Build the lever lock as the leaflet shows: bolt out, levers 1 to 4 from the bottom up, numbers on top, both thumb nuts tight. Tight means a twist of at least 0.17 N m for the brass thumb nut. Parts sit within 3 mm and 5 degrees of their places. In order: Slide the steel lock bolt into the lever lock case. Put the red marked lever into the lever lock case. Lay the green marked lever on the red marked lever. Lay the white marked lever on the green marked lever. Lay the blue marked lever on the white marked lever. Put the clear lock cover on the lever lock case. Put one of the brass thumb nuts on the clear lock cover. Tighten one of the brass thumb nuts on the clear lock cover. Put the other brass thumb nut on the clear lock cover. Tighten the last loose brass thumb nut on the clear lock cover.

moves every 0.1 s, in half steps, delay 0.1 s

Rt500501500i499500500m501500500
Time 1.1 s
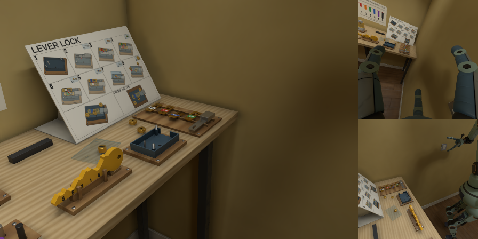C524 R641518398425518564566514573142t500418647i571541647m429541647e621456338

R493508504496498499500t500512500i490494500m510494500
R484518509487496500500
R468534518475494499500t500510499i491495499m509495499
R449554523462492497500t500507499i491495499m509495499
R436570525452492491500t500506500i492495500m508495500
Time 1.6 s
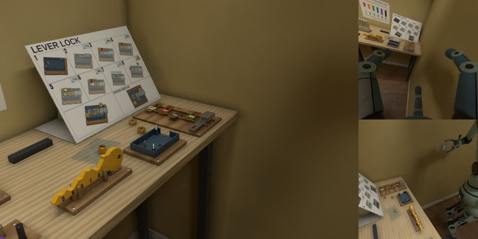C524 R636524401423527558564524573121t500431647i559534647m441534647e619456339

R428580523446492487500t500505500i496497500m504497500
R426586518442492481500i499499500m501499500
R426588511442494473500t500502501i489494500m511494500
R425590507445496462500t500501500i499500500m501500500
R426592505449498453500t500504500i494497500m506497500
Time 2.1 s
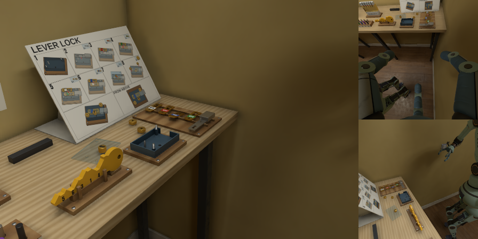C524 R616549405429564528566548558101t500437647i549528647m451528647e609455344

R429586513458502443500t500502500i504502500m496502500
R430578523472504433500t500501500
R424554539497506432500
R415528558520504440500
R404502564536502458500
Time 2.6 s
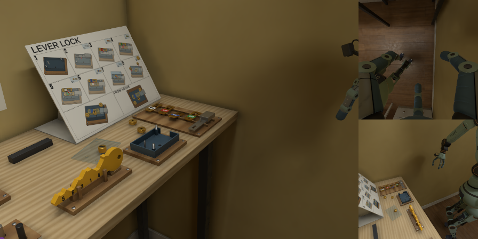C524 R598570411477597511587516547104t500440647i552530647m448530647e593453343

R397484560543500475500
R400472548541496490500
R406470536535494500500
R428476523526496505500
R450482513516496506500
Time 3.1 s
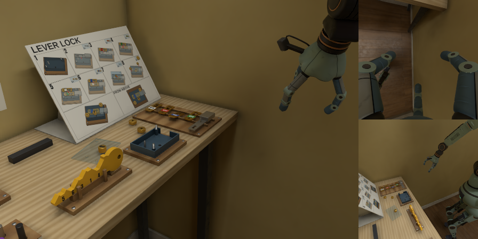C524 R572564426492590544586484548104t500440647i552530647m448530647e586451335

R473490506509498504500
hold
R498498501501500502500
hold
hold
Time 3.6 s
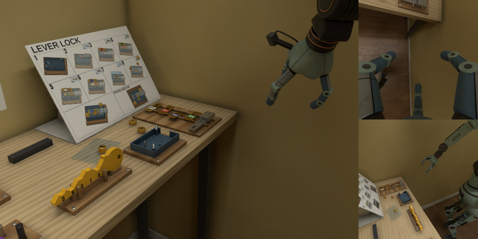C524 R567562428489587549586484548104t500440647i552530647m448530647e585450333

hold
B503499503
B512496510
B524492520
B535488529
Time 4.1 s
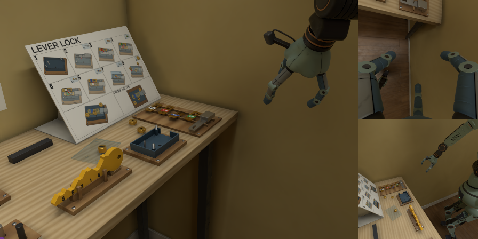C524 R564562430488586549585483550104t500440647i552530647m448530647e585450335

B545485536
B553483543
B557483547
B560482550
R498502501 B560482550
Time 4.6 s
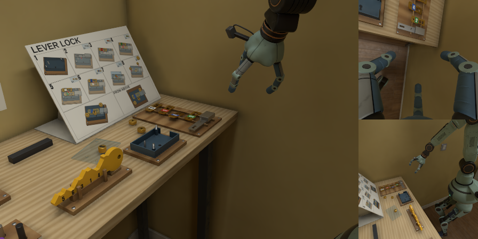C524 R543562454481587546576484563104t500440647i552530647m448530647e579450361

B557483547
B551484542
B544486537
B535489530
B524492521
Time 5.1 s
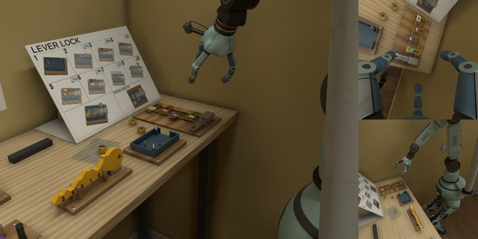C524 R517563474473587542565484574104t500440647i552530647m448530647e567450389

B513495511
hold
hold
hold
hold
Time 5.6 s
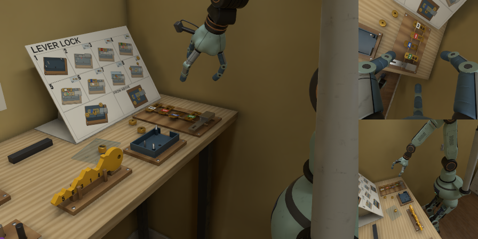C524 R513562476472587542563484576104t500440647i552530647m448530647e564450396

hold
hold
hold
R504510505495500497500t500507500i495497500m505498500
R508522512490500493500t500513500i490494500m510494500
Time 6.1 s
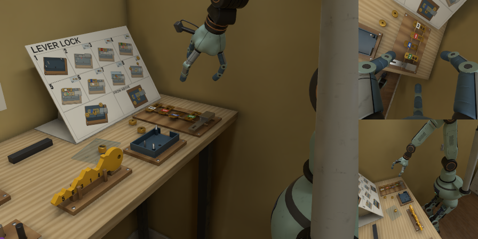C524 R513563477472587541562484576104t500440647i552530647m448530647e564450395

R514540521483500486500i490494500m510494500
R521554527476500482500i490494500m510494500
R530568533469500478500t500503500i496498500m504498500
R539574534466500477500t500503500i496498500m504498500
R541570527469502478500t500504500i497499500m503499500
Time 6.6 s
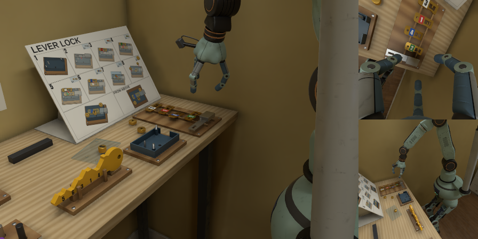C524 R519577483487597520560492579077t500453647i540523647m460523647e557456411

R539560520472502481500t500503499i495497499m505497499
R531542512480500487500t500509498i488493497m512493497
R521526506487500491500t500503499i496498499m504498499
R509512504t500499501i503502501m497502501
hold
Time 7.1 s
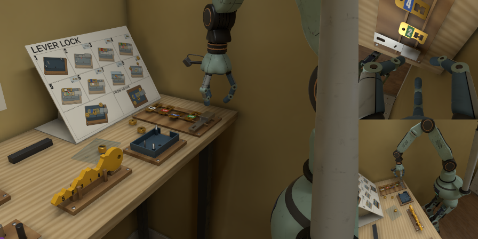C524 R528589486500600500560500580059t500460646i532518645m468518645e551466428

hold
hold
Rt500487500i491495500m509495500
Rt500483500i494497503m507496502
Ri494497503m507496502
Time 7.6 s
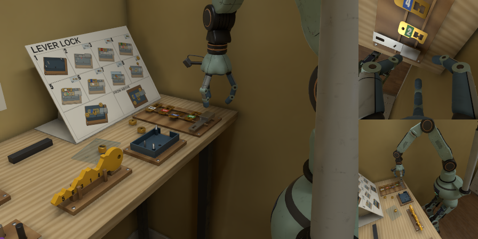C524 R528589487500600500560500580069t500450647i533519647m467519647e551466429

Ri493496502m508495501
Ri490494499m510494499
Ri489493499m510494499
Ri489494498m509495498
Ri490494498
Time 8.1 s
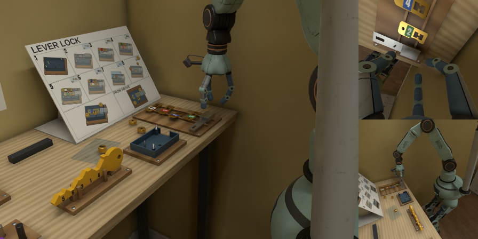C524 R528589486500600500560500580057t500440647i522512649m479512648e551466428

hold
hold
hold
R494514502
R488526503
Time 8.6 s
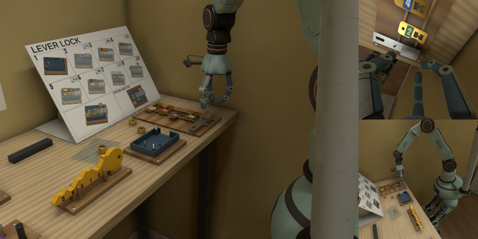C524 R528590487500600500561500580047t500440647i513508647m483510646e551466428

R487538506499498498500
R489544505
R495534504
R498522501
hold
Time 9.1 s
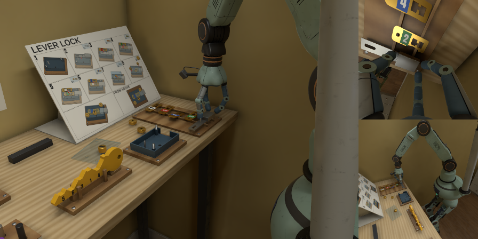C524 R525599488501600500560500580047t500440647i513508647m483510646e548471434

hold
R500500500
hold
Rt500511500i495497500m505497500
hold
Rt500510500
Rt500512499i497498499m503497500
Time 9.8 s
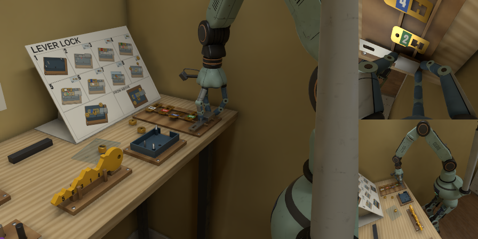C524 R525600487501600500560500580039t500446647i511507647m486509647e547472435

Rt500515498i496496498m504496499
Rt500518497i496493497m505494499
Rt500519496i496490496m506492497
Rt500520496i496487495m505489496
Rt500521496i495485493m504487494
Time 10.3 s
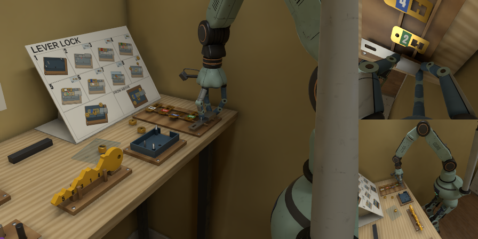C524 R525600488501600500560500580035t500450646i509509648m489510648e547472435

hold
hold
hold
R497484497
R493464492
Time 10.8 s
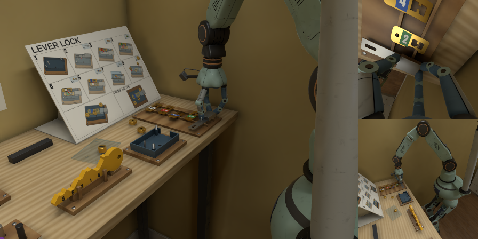C524 R525600487501600500560500580035t500450646i508508646m488509647e547472435

R482442482498500501500
R469432472
R449446454497502503500
R434470438
R426488432
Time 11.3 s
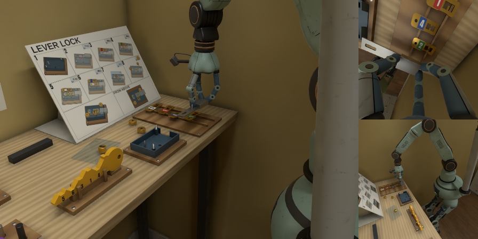C524 R516586479499600499560501580035t500450646i508508646m488509647e548465425

R423496429496500501500
R425500428495502504500
R429504435
R443516448
R463528465
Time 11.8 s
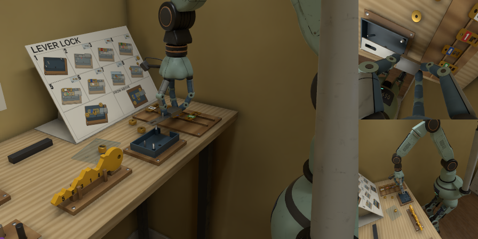C524 R496586461498600497561503579035t500450646i508508646m488509647e542464417

R483524484
R494516495498500501500
hold
hold
hold
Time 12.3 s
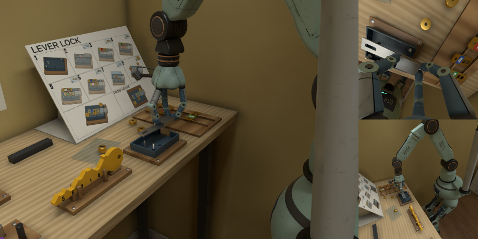C524 R492591457498600497561504579035t500450646i508508646m488509647e537466418

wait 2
R498510499500492500500
R494520495501486498500
R493526498503488497500
R496526499
R500528500
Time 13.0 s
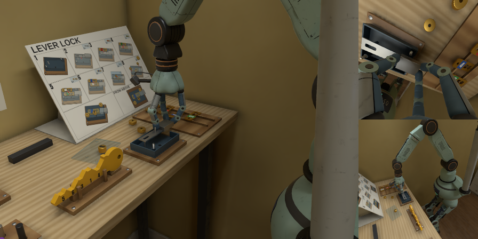C524 R491595457500600498555502583035t500450646i508508646m488509647e535468419

R502526499
R502520499
R502512501
hold
hold
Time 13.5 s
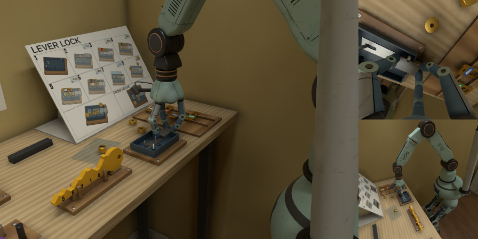C524 R491601457500600498555502584034t500450646i508508646m488508647e532471421

Rt500498501i507503500m493504500
R500502500t500496501m494503499
Rt500495501i507503499m494503499
Rt500497501i506503499m493504500
R500504500t500499501i503502500m497502501
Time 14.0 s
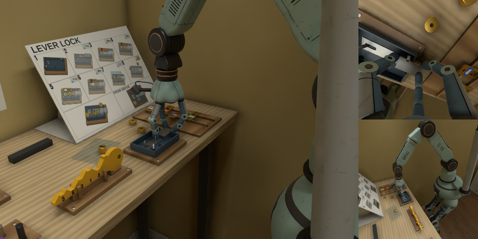C524 R491601457500600498555502584045t500446647i514510645m483511646e533471422

Rt500501500i500501501m499500501
R500504500501500498500t500503500m502499501
Rt500505499
Rt500507498
Rt500507498
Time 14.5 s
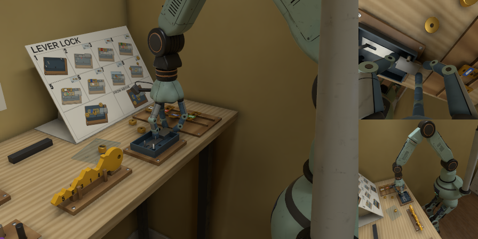C524 R491601457500600497555502584046t500447647i515512646m482512647e532471422

hold
Rt500504500
R500500500t500502502
R501484502500498500500t500500503
R499466504500494500500t500499503m500499499
R497448518502472499500t500497501
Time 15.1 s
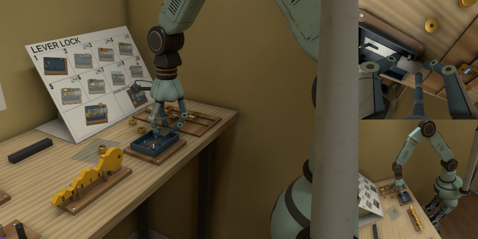C524 R491599457500600498554502584045t500449648i515512646m482512647e533471421

R495440533502448499500t500498500i500499501m499500500
R492456550501434502500t500499498i501499500
R489478564501426502500i501498500
R489492568502424499500i501499500m499500500
R490498565502424501500
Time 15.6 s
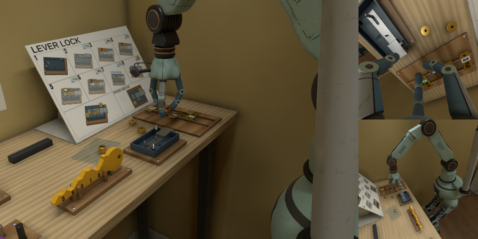C524 R489588470500600499501501600046t500447647i516510646m482512647e536469422

R491502563501424502500
R491500563502424501500m499500500
R490500565502424501500
R489502570502424501500
R490514572502430499500
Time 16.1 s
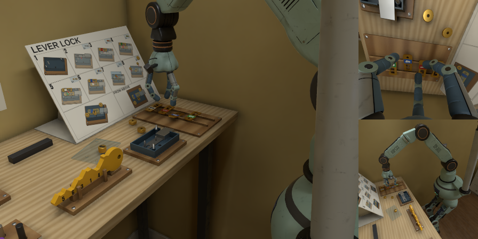C524 R487588488500600499435501576047t500447647i516510646m480512647e533477431

R491526567502442499500
R492534544502466501500
R495532520502488501500
R499518504
R500506500500500500500
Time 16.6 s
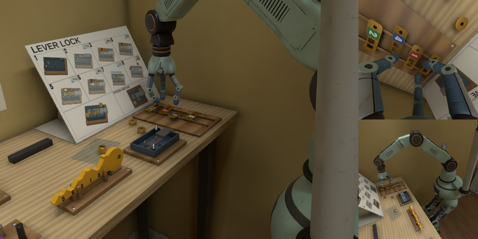C524 R485595500500600500412500548047t500447647i516510646m480512647e530488440

hold
hold
Rt500511500i494496500m506496501
hold
Rt500509500m507496500
Rm506496499
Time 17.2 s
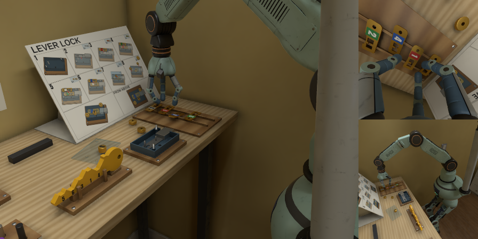C524 R485595500500600500412500548036t500455647i512508647m484509648e530488440

hold
hold
hold
hold
hold
R499516502500498500500
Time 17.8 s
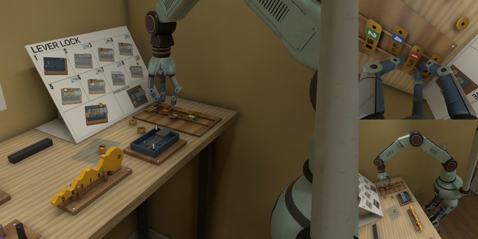C524 R485595500500600500412500548027t500458647i510506646m490506647e530488440

R499530502
R499536502500498500500
R498532501
R500518500
hold
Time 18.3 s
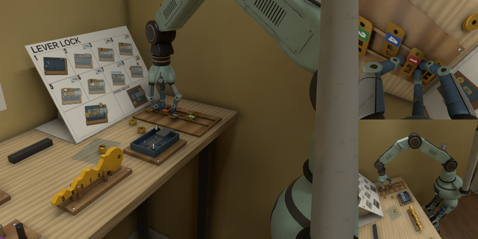C524 R485602501500600500412500547027t500458647i510506646m490506647e528492442

hold
hold
Rt500508500
hold
hold
Rt500504500
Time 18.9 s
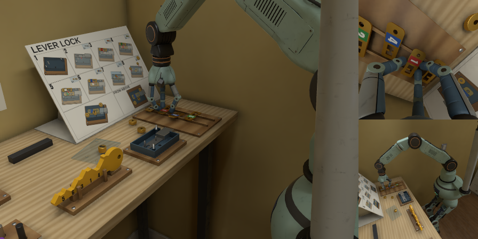C524 R485602501500600500412500547024t500464647i510506646m490506647e528492443

Rt500505500m501500500
Rt500506499i501498501
Rt500507498m501499499
Rt500507497i500496500m501497498
Rm500495498
hold
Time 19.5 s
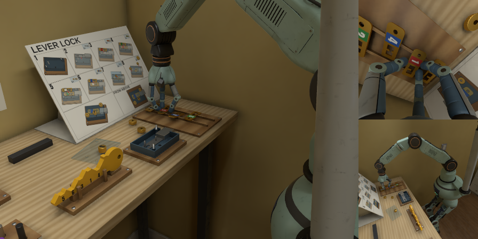C524 R485602501500600500412500547023t500467647i511507648m490508647e528492442

hold
R499484496
R499464488
R497444470
R495434447
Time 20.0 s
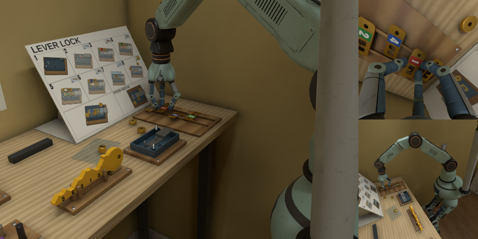C524 R484599500500600500412500547023t500467646i511507648m490507646e529490441

R494448423500502500500
R493472404499504498500
R490488396499504498500
R489496393498504501500
R489500393498504501500
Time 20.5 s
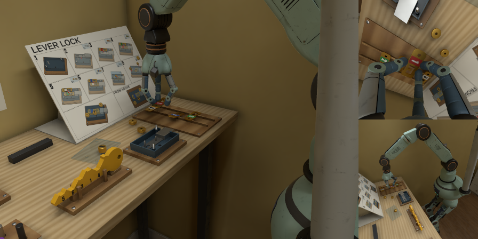C524 R482588478500600501413500549023t500467646i511507648m490507646e532475427

R489502393498504499500
R489502393498504499500
R490506396
R494518416500502500500
R496528443
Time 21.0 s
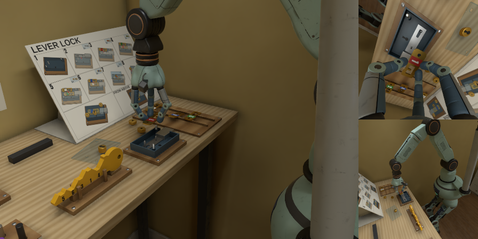C524 R479588448500600500414500552023t500467646i511507648m490507646e533467413

R495526470
R497520490
hold
R501502502498500501500
hold
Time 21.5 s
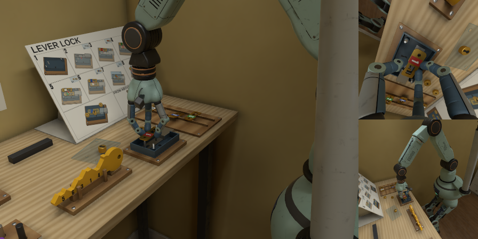C524 R479594440500600501415500552023t500467646i511507648m490507646e530467411

R500500500
hold
hold
R501506502496502507500
R501514504493502512500
R502514506
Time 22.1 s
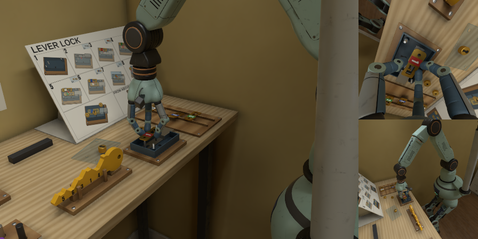C524 R478595440498600499415499553023t500467646i511507648m490507646e530467412

R501510502499500504500
R500508500502500506500
R500508500504498507500
R502508499504498507500
R502506499504500507500
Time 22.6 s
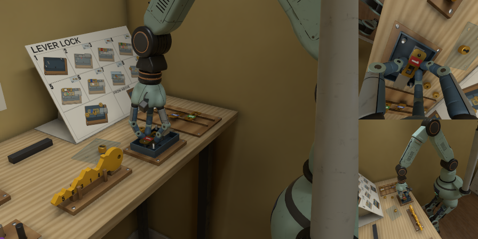C524 R478598441491600498415493552023t500467646i511507648m490507646e531468413

R500508500504500505500
R500508500503498503500
hold
Rt500499501i499499499m500499501
Ri499498498
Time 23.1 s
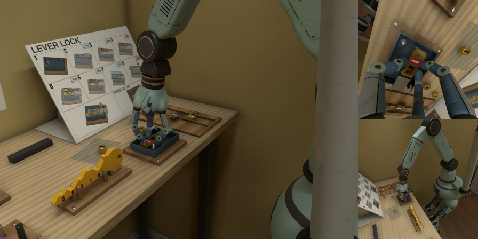C524 R479599441487599501415488551023t500467646i511507648m490506646e531468413

Ri499498497m499498502
Rt500491500i502500498m497500501
Rt500485499i504501500m496501500
Ri504502502m497502499
Rt500498499i502502502m499502499
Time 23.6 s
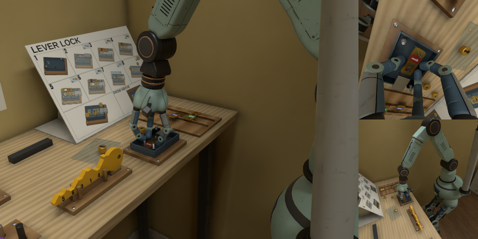C524 R479599441487599501415488551030t500457647i511506645m488506648e531468413

Rt500505500i500501501m501503499
Rt500509500m502504499
Ri499500500m502505500
Rm502505501
Rt500502500m500504502
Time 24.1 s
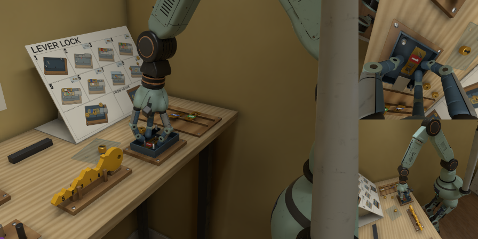C524 R479599441487599501415488551030t500459647i513508647m489507645e531468413

Rm501503502
Rm500503502
Rm499502502
Rm497502502
R498500501m496502501
R499486504m495502500
R505468511m495502499
R519450528499500498500
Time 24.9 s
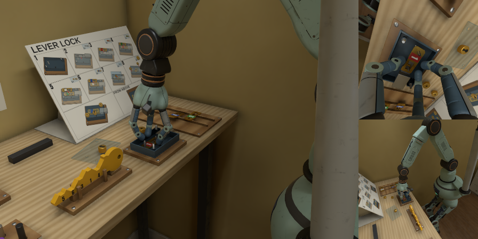C524 R479597442487599501415488551030t500461646i512508647m486508647e532467413

R531446549499502496500m500500499
R542462571498502494500m502499500
R548484586500500492500i501500500
R552498593499500490500
R554500592499502490500
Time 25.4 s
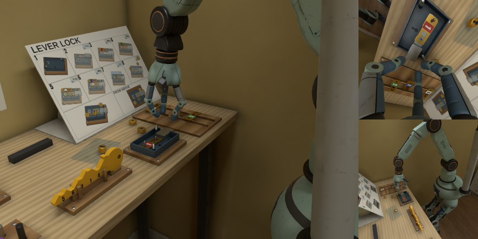C524 R489588459492600500415493552030t500461646i513508647m486508647e539464415

R554500591502502491500
R551502589502502491500
R550514583
R542526571501500496500
R526532545
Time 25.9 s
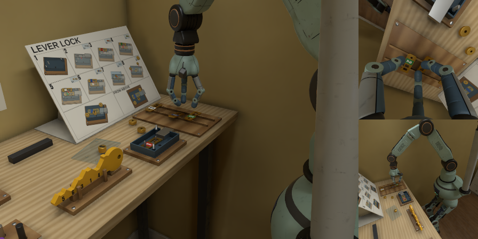C524 R504590483498600499415499553030t500461646i513508647m487508647e541469427

R509532518
R501520504
R500506500
hold
hold
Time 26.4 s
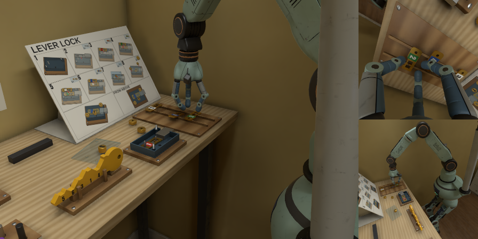C524 R506595487499600500415500553030t500461646i513508647m487508647e541474433

Ri497498500m503498500
Rt500498500
hold
hold
Rt500499500
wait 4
R500516500501500498500
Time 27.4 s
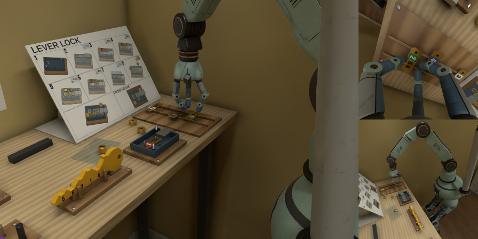C524 R506595487499600500415500553027t500459646i510506647m489506647e541474432

R500530500501498498500
R498534501
R498530501
R500518500
R500506500
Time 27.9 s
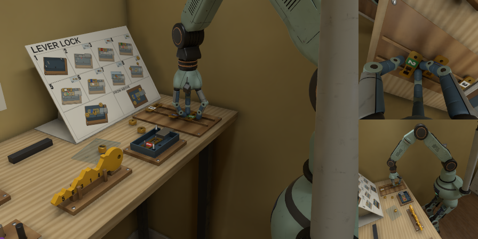C524 R506602487501600500415501552027t500459646i510506647m489506647e538477435

hold
hold
Rt500507500
hold
hold
Rt500504500
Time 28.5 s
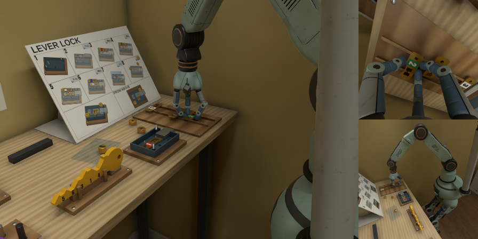C524 R506602487501600500415500552024t500464647i510506647m489506647e538477435

Rt500505500i500500499m501500500
Rt500507500i500499499m501499500
Rt500508499
Rt500507498i499497499m501497499
Rt500506497i499495499m501495499
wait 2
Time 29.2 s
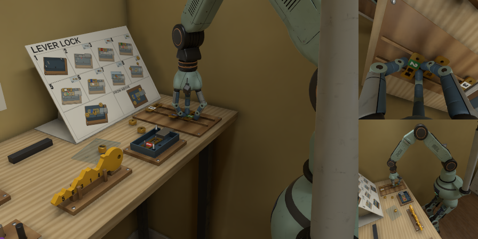C524 R506602487501600500415500552023t500467647i511507647m490508647e538477435

hold
R499484496
R495466491
R487446479
R479436463
